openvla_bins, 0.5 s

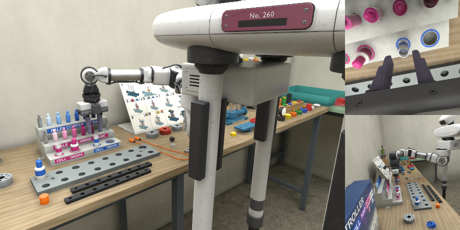R -319 60 1030, 1 96 28, 78 -18 60, 34. Base. Camera 1292, 0 -96 -28

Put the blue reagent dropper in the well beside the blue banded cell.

96 129 54 128 126 128 108 128 128 128
